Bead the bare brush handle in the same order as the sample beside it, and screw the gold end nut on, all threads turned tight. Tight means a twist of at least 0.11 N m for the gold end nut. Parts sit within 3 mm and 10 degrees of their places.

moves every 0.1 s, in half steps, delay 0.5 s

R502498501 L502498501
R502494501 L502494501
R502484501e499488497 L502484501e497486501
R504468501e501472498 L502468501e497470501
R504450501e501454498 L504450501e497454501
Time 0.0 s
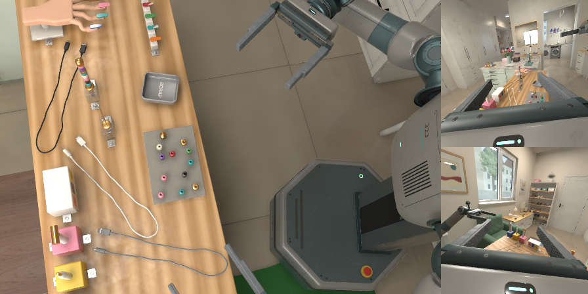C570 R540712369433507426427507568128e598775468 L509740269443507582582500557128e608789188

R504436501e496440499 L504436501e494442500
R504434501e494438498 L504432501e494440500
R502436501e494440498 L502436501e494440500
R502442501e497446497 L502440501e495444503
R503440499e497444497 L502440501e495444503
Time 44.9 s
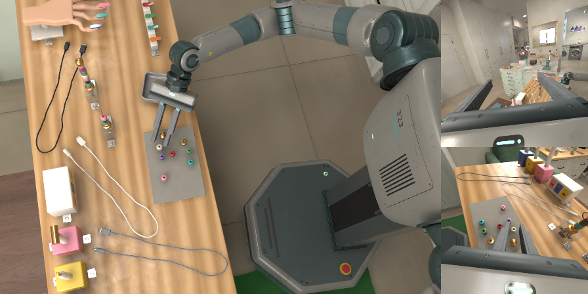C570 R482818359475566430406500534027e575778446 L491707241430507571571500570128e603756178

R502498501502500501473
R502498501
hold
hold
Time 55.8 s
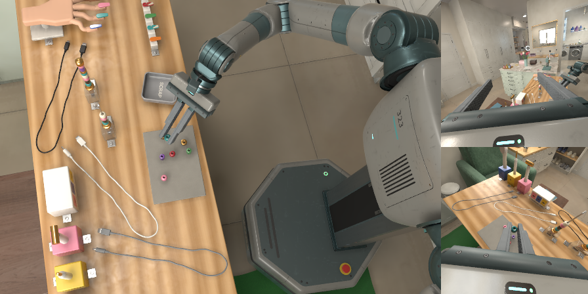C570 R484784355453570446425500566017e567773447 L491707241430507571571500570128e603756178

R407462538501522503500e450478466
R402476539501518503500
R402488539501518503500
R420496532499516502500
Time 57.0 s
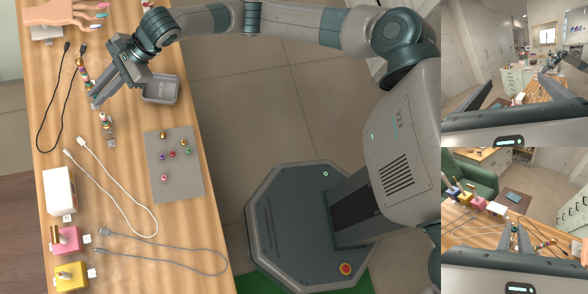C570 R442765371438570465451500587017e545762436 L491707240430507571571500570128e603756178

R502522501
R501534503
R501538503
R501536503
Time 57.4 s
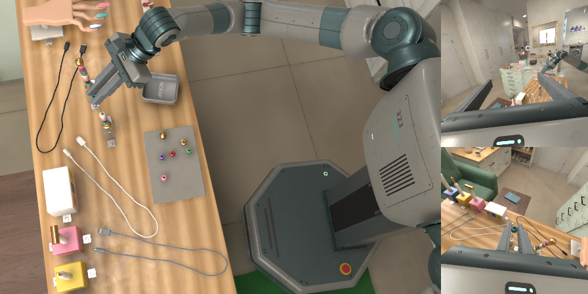C570 R442765371437569465452500587017e545762436 L491707240430507571571500570128e603756178

R504534501
R504532501
R502536501
R502550501
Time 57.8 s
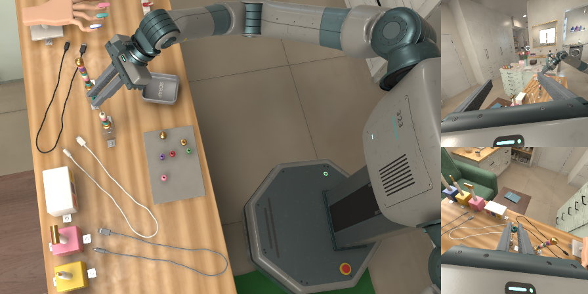C570 R442769371437569465451500587017e547764436 L491707240430507571571500570128e603756178

R502564501
R502566501
R504560501
R501544503
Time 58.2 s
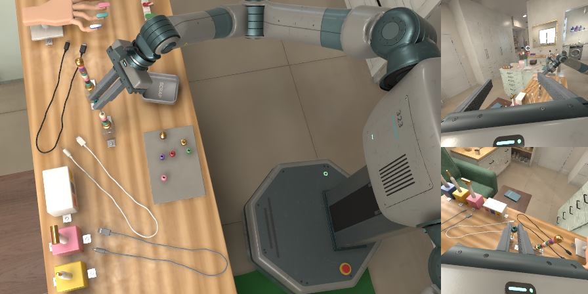C570 R442774371437569465451500587017e549766436 L491707240430507571571500570128e603756178

R503534503500500500510
R501520503
hold
hold
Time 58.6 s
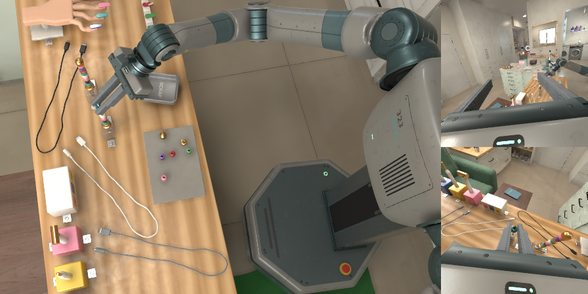C570 R442784371437569465451500587017e552770436 L491707240430507571571500570128e603756178

hold
hold
R513494506
R525490513
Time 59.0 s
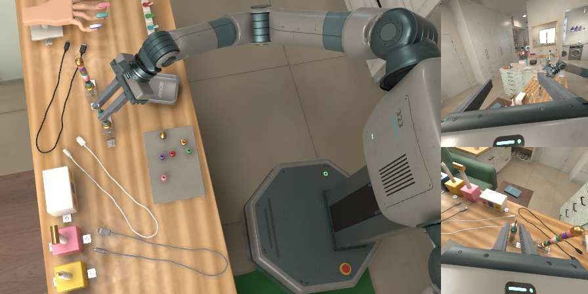C570 R442790371437569465451500587027e554772435 L491707240430507571571500570128e603756178

R551486524e531506527
R574488529
R599502521500496500500
R614520507500492500500
R624540489500488500500
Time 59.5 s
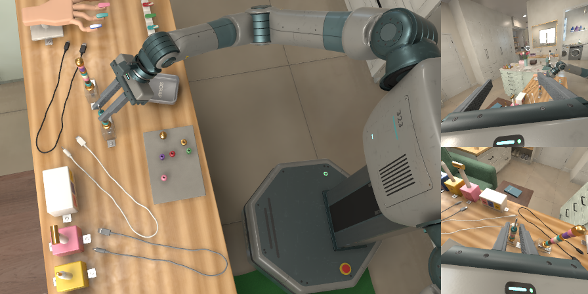C570 R443790371437569465451500587027e555772436 L491707240430507571571500570128e603756178

R627552480500486500500
R629560476500486500500
R627564473500484500500
R625568475500486500500
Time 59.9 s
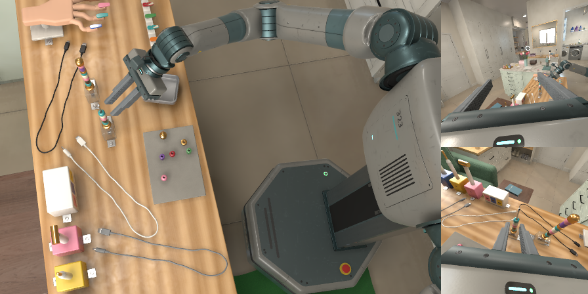C570 R455789375437569465451500587027e565774444 L491707241430507571572500570128e603756178

R622572476501486498500
R613572477501488498500
R599568481498490499500
R577556484498492499500
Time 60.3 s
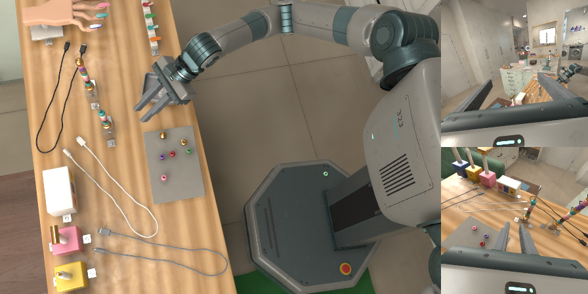C570 R477799371440569460444500583027e580778450 L491707241430507571571500570128e603756178

R554540491498494499500
R529522495500496500500
hold
R506502500
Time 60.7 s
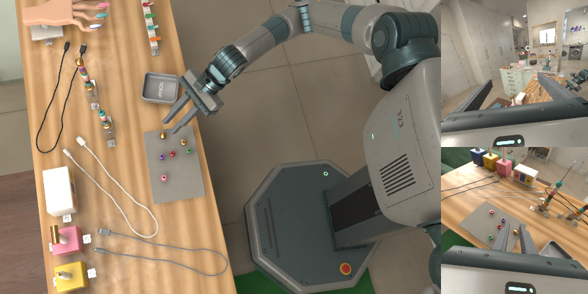C570 R493809367443570456439499579027e595781453 L491707241430507571571500570128e603756178

hold
hold
hold
R495508496
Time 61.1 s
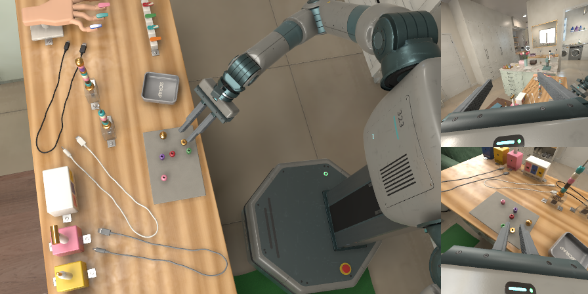C570 R502815366444569454436500577027e602782453 L491707241430507571571500570128e602756178

R489520490
R484532486
R486538487
R491536490
R496532494
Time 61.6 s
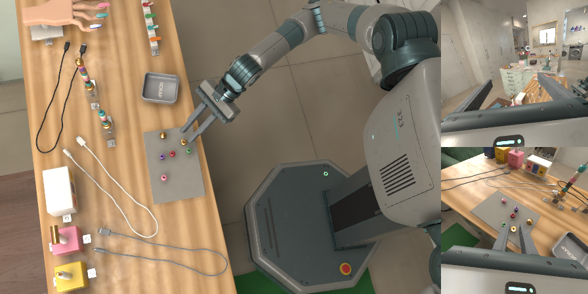C570 R502816365444569454436500577027e602782453 L491707241430507571571500570128e602756178

R500522500
hold
hold
R502498501500500500473
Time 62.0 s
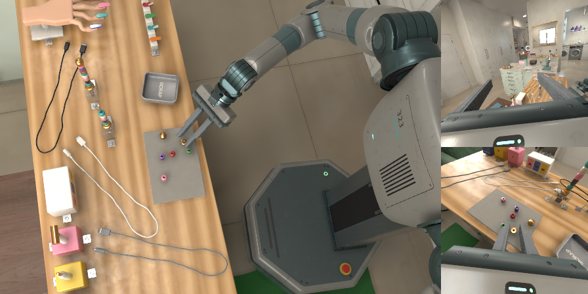C570 R499822363445569454436500577027e601784450 L491707240430507571571500570128e602756178

hold
hold
hold
hold
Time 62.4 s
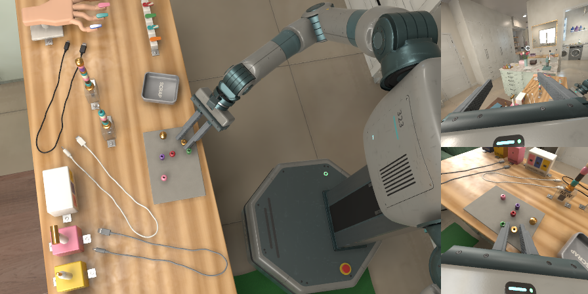C570 R499824363444569454436500577027e601785449 L491707241430507571571500570128e603756178

hold
R502488501
R500472500500502500500
R499442502500504500500
R495416503
R486390504500506500500
R473376506500506500500e428476507
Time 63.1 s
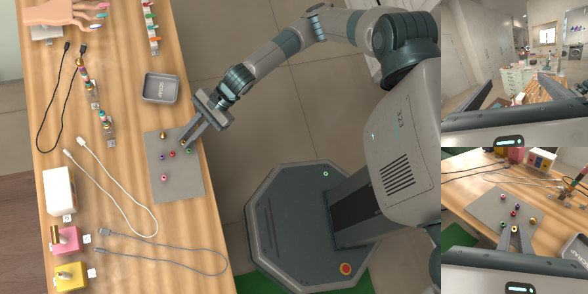C570 R499824363445569454436500577017e601785449 L491707240430507571571500570128e602756178

R453372507500508500500
R437376510500508500500
R422384512500508500500
R411390512500508500500
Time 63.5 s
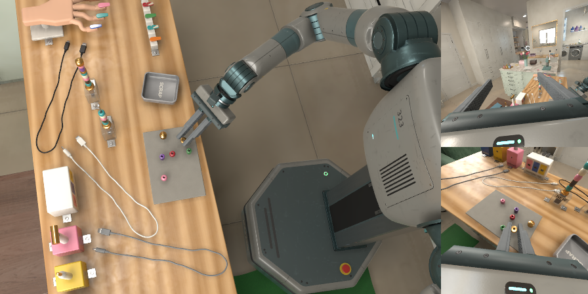C570 R499815363444569455438500578017e598784449 L491707241430507571571500570128e602756178

R407396513500508500500
R403398513500508500500
R401400513499510502500
R396404513499510502500
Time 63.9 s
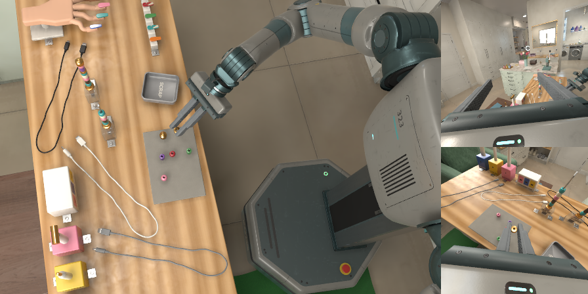C570 R491795364442570458441500581017e583779449 L491707241430507571571500570128e602756178

R389418515499510502500
R382434517499508502500
R383458515499508502500
R389478515
